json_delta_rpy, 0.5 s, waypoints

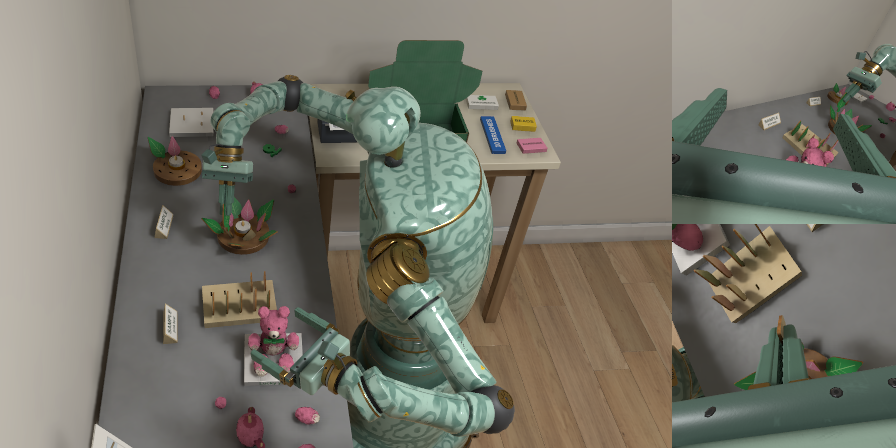R 495 -39 161, 1 56 -83, 98 -17 -10, 2. L 329 424 291, 80 -59 -8, -59 -80 6, 110. Base. Camera 276 1243 1363, -3 -72 -69, -100 -3 7

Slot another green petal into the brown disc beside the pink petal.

{"right": {"position": {"x": 47.4, "y": -141.7, "z": 1.9}, "rotation": {"roll": 1.4, "pitch": 11.3, "yaw": -31.8}, "grip": 0.00}, "left": {"position": {"x": 0.1, "y": 0.1, "z": -0.1}}}
